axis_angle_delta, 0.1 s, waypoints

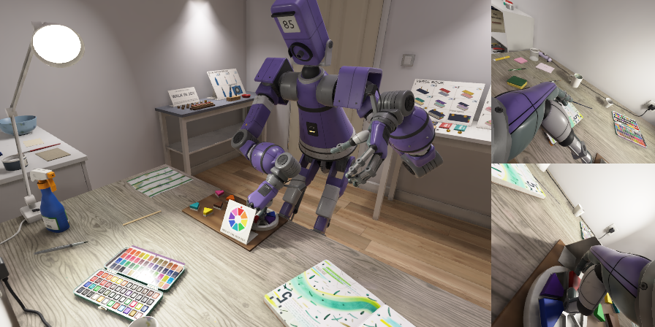R 515 61 775, 10 -30 -95, 99 0 11, 16, tips 17 25 107, 17 66 108, 6 45 63, -10 43 56. L 483 324 1057, 47 -62 -62, -69 -70 18, 96, tips 15 12 123, 21 -106 124, 4 -106 125, -13 -107 122. Base. Camera 1134 571 1342, -69 -61 -40, -66 75 -1

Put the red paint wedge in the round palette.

right position: 0.0 0.0 -0.1; rotation: -0.04 1.00 0.00 5.1; gripper: 0.0; thumb: -0.1 0.4 -0.2; index: 0.1 -0.8 -0.3; middle: 0.0 -0.1 0.1; ring: 0.0 0.0 0.0
left position: -0.1 0.0 0.0; rotation: 0.27 0.96 0.06 0.1
base: -0.1 0.0 0.0
